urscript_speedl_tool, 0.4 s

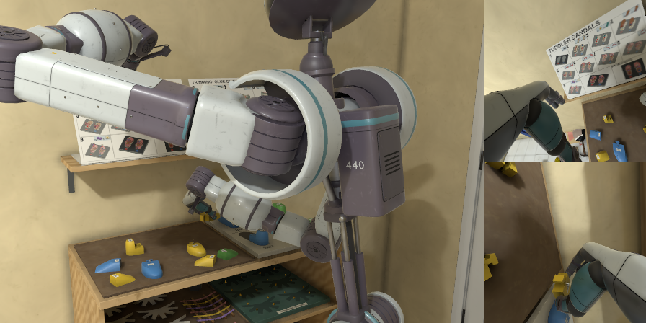R -135 589 1704, 45 73 51, -75 0 67, 25, tips 21 25 153, 23 87 154, 9 54 83. L -350 168 1349, 0 100 0, 77 0 -64, 119, tips 22 14 152, 30 -130 154, 6 -130 154. Camera 688, 0 22 98, 100 0 0

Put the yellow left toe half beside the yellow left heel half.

speedl(in_tool([-0.185, -0.012, 0.158, -0.78, 0.00, -0.86]), a=5) # right
rq_move(235) # right
set_thumb([0.000, 0.000, 0.000]) # right
set_index([0.000, 0.000, 0.000]) # right
set_middle([0.000, 0.003, -0.007]) # right
speedl(in_tool([0.000, 0.000, 0.000, 0.00, 0.00, 0.00]), a=5) # left
rq_move(0) # left
set_thumb([0.000, 0.000, 0.000]) # left
set_index([0.000, 0.000, 0.000]) # left
set_middle([0.000, 0.000, 0.000]) # left
